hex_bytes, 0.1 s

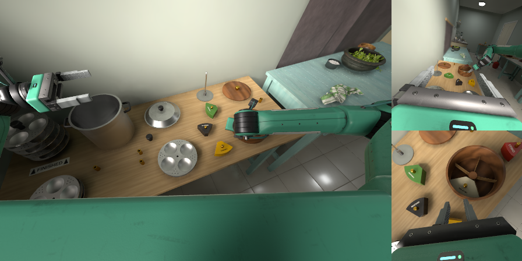R 191 532 373, 17 85 49, 95 -1 -31, 34. L -328 276 354, 91 7 40, 40 1 -92, 110. Camera 639, 0 82 57, 100 0 0

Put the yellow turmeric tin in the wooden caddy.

71577A7977EA7C480CB138008007FF800800800000
